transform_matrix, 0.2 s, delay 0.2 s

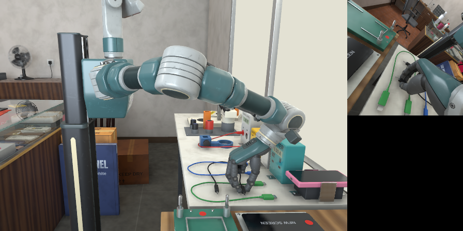R 455 -356 15, 1 -3 -100, -99 10 -1, 7, tips 15 35 125, 24 57 126, 6 57 125, -10 41 65, -21 39 59. Base. Camera 233 -970 358, 5 97 -22, 100 -5 1
matrix: -0.104 -0.995 0.006 0.455 -0.994 0.104 -0.030 -0.356 0.029 -0.009 -1.000 0.015; gripper: 0.007; thumb: 0.015 0.035 0.125; index: 0.024 0.057 0.126; middle: 0.006 0.057 0.125; ring: -0.010 0.041 0.065; little: -0.021 0.039 0.059
base: 0.000 0.000 0.000

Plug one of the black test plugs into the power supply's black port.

matrix: -0.087 -0.996 0.014 0.454 -0.995 0.086 -0.039 -0.367 0.038 -0.017 -0.999 0.030; gripper: 0.000; thumb: 0.018 0.062 0.113; index: 0.021 0.044 0.120; middle: 0.006 0.045 0.120; ring: -0.010 0.041 0.061; little: -0.020 0.040 0.055
